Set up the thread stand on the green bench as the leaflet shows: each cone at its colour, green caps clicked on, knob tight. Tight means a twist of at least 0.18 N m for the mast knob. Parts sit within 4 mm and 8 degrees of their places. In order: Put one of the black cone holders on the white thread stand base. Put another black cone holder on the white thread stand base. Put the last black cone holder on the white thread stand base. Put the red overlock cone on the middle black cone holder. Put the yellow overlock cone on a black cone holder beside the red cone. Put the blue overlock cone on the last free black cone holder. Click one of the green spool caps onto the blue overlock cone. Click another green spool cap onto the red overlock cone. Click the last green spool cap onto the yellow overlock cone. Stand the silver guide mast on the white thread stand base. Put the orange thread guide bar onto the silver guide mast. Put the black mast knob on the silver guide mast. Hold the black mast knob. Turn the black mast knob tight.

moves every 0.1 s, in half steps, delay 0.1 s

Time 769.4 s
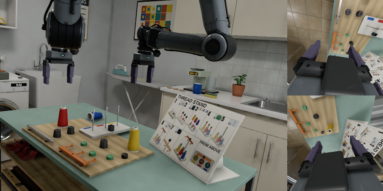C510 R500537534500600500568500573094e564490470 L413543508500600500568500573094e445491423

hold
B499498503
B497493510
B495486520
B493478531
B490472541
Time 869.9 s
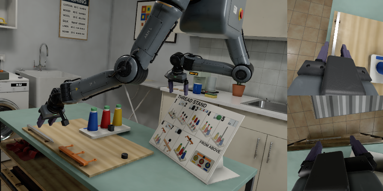C510 R559562624519596522578499437094e628514568 L392598529452575545568500573042e490518465

R500516500e500528500 L500516500e504530496
hold
hold
hold
hold
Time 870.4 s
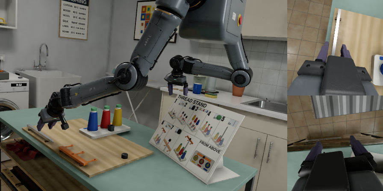C510 R559565624519596523578500437094e628520568 L392601529452575545568500573042e490524465

L499514501
L497528503501500501500
L496536504
L496538504
L496530504
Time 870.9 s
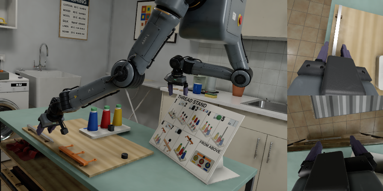C510 R559565624519596523578500437094e628520569 L391609530452575546568500573042e485521469

L497522503
hold
hold
L500500500
L500502500500498500460
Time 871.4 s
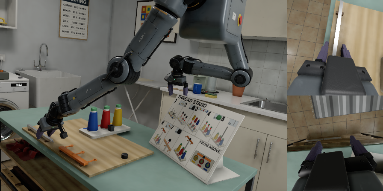C510 R559565624519596523578500437094e628520569 L390611530452575546568500573042e483519471

L500500500500498500460
L500500500500500500460
hold
hold
L500500500500500500468
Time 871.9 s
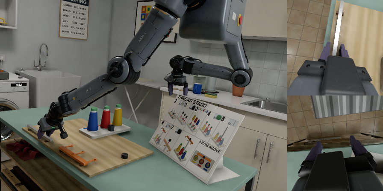C510 R559565624519596522578500437094e628520569 L390612530451575545568500573025e483519471

hold
hold
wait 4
L500476500499500501500
L503450500497504503500
L507426502490512509500
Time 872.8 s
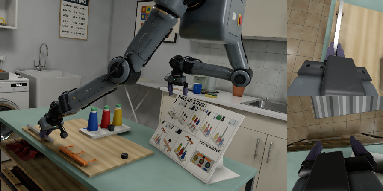C510 R559565624519596523578500437094e628520569 L390610530451575545568500573011e485521470

L511412506483518517500
L514410509482520522500
L516416509482522522500
L514422509480524520500
L512426508479524521500
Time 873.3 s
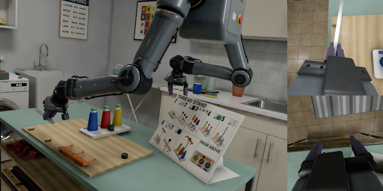C510 R559565624519596522578499437094e628520568 L394585532447574542578524558011e494525455

L512428508479522521500
L512432508479522521500
L512436508480522520500
L509434508480522520500
L509436508478524520500
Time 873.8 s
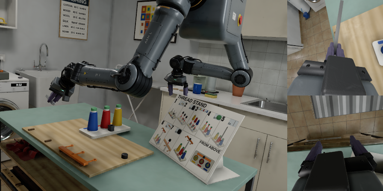C510 R559565624519596522578499437094e628520568 L398566534441571539581549533011e492523446

L509438508478524520500
L511438506479522521500
L511438506480522520500
L511438506479522519500
L509440508478522520500
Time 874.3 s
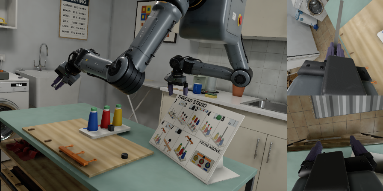C510 R559565624519596522578499437094e628520568 L401549536436567538573568503011e484518438

L509442508478522520500
L510440505479524519500
L512440508479524519500
L515440511478522520500
L521444511478522520500
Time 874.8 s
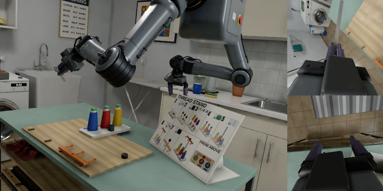C510 R559565624519596522578499437094e628520569 L404534537433563539558577475011e478513435

L525446513479522519500
L532452517478524517500
L537456523478524517500
L544462525479524519500
L548470524479522519500
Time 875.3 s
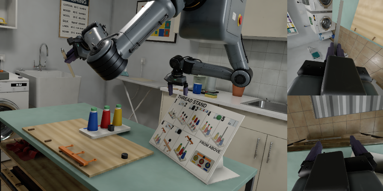C510 R559565624519596522578499437094e628520569 L412519542430559541535578448011e472509435

L551478527478522517500
L555484532476524516500
L559490533476524516500
L560496532478524517500
L560498532478526517500
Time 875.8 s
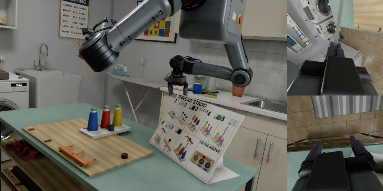C510 R559565624519596523578499437094e628520569 L429514550430556544506566425011e462501440

L562500533478526514500
L567502537477524513500
L567502537477524513500
L567506537477526513500
L569512535477526513500
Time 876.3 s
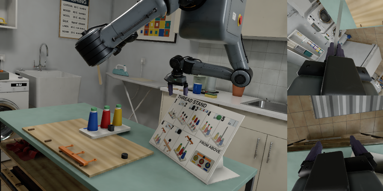C510 R559565624519596523578499437094e628520569 L445514559433557547481548415011e461502449

L567526534477526513500
L562542533477526513500
L551562527478526511500
L540578521477526510500
L525594513475528508500
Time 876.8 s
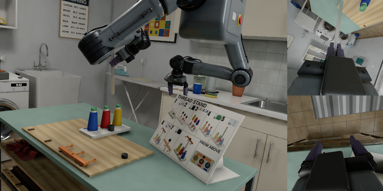C510 R559565624519596523578499437094e628520569 L462524567437559551454525415011e458500462

L514604506477526507500
L503602500480524507500e459412553
L501596499481520506500e478436554
L502576496486514502500
L501548499492510500500
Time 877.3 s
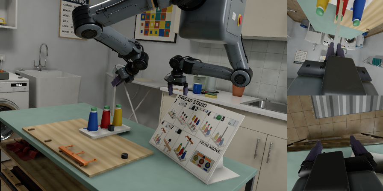C510 R559565624519596523578500437094e628520569 L466550569444565552435503424011e447480477

L500524497
hold
hold
hold
L500508500
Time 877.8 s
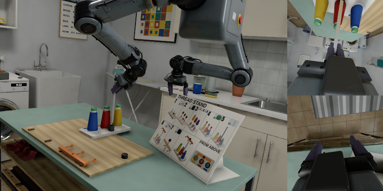C510 R559565624519596523578499437094e628520569 L466557569446567552431501427011e447477480

L500518500500500503500
L501518501
L500514500500500500500
L499512499
L500512500
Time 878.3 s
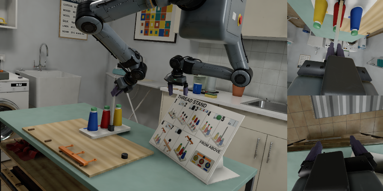C510 R559565624519596522578499437094e628520569 L466562569446566552431500427011e447476484

L500516500
L500520500
L500522500
L500522500
L500518500
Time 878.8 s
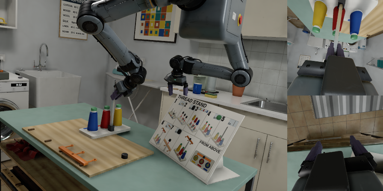C510 R559565624519596523578499437094e628520569 L466566569446566552431500427011e448476486

L500512500
hold
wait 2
L500504500500500500529
hold
hold
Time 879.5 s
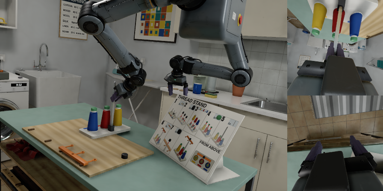C510 R559565624519596522578500437094e628520569 L466568569446566552431500427011e449476488

hold
L500500500
hold
L503498497
L513484488
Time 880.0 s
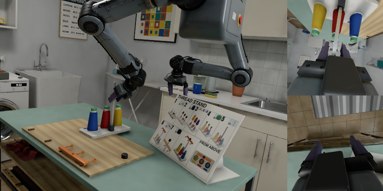C510 R559565624519596522578500437094e628520569 L466569569446566552431500427040e449476488

L521472473499500499500
L517480447493500493500
L506496425487500488500
L488520417481500482500
L472540418479500476500
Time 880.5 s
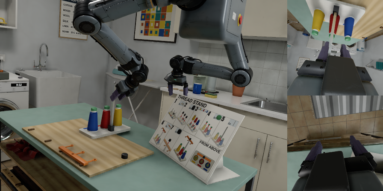C510 R559565624519596522578500437094e628520568 L469565558449572548431500427040e446477476

L469546423476500473500
L470542427476500473500e497496446
L474540429475500474500
L476536433473498473508
L477534435475498472500
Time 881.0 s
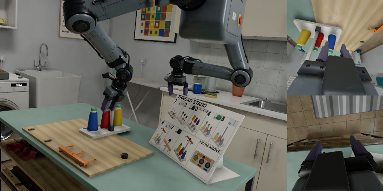C510 R559565624519596522578500437094e628520568 L462576537469590530431500428040e444477458

L478532436476500473500
L478532436475500474500
L478532439473500473500
L478532439475500472500
L478530436476500473500
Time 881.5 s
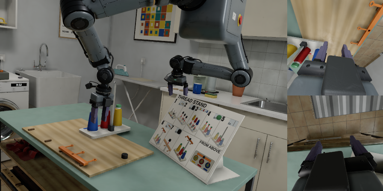C510 R559565624519596523578500437094e628520569 L455586518496600504432500427048e444475454

L477532432475500474500
L476534433475500474500
L474534429473500473500
L473534425475500474500
L469534423477500477500
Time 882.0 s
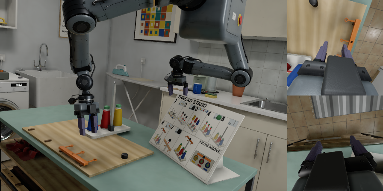C510 R559565624519596523578500437094e628520569 L448595498522596480432500427048e445479461

L469534426480500478500
L475526442485500484500
L482518462491500492500
L490510480
hold
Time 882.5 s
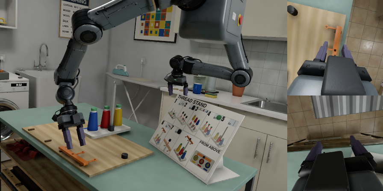C510 R559565624519596523578500437094e628520569 L442602483535588467432500427048e449486470

hold
hold
L503514500
L504528499
L504536499
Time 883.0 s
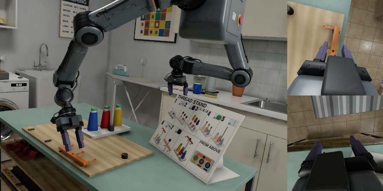C510 R559565624519596522578500437094e628520569 L442605483535588467432500427048e450487470

L501536499
L503530497
L503520497
L501510499
hold
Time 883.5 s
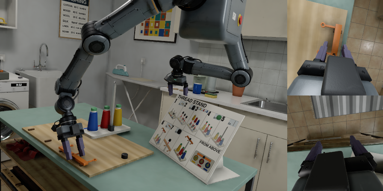C510 R559565624519596523578499437094e628520569 L443612482535588467432500427048e455494476

hold
L500500500500500500460
L500500500500500500460
L500500500500500500460
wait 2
L500500500500500500460
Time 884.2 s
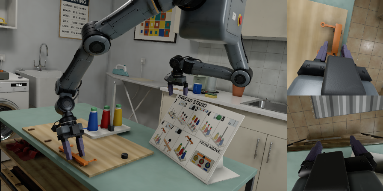C510 R559565624519596522578500437094e628520569 L443612482535588467432500427032e455494476

hold
hold
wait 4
R500496500 L500496500
R500486500e500486500 L500488500e496480498
R500474500e500470500 L499474499e499468501
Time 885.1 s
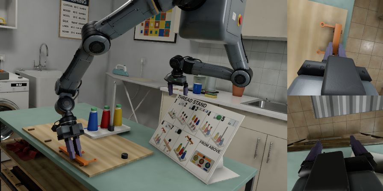C510 R559565624519596523578499437094e628520569 L443612482535588467432500427019e455494476

R500462500e500460500 L499460501e499458499
R500452500e499460499 L501452501e494452490
R500452500e499460499 L500452500e494452490
R500458500e500460500 L499458499e497458497
R500462500e500460500 L500460500e500460500
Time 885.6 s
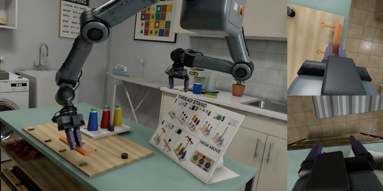C510 R559554624519596523578500437094e628510568 L443601482535588467432500427019e453482475

R500462500e500460500 L501460501e500460500
R500460500e500460500 L500460500e500460500
R500462500e500460500 L500462500e500462500
R500460500e500460500 L500460500e499460499
R500460500e500460500 L500460500e499460499
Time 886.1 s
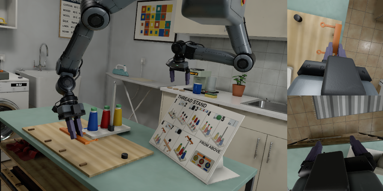C510 R559542624519596522578500437094e628497568 L443589482535588467432500427019e453469475

R500462500e500460500 L499462501e500462500
R500464500e500460500 L500464500e501464501
R500468500e500460500 L500466500e504466504
R500476500e501462499 L500476500e511474512
R500488500e501478499 L500490500e509488508
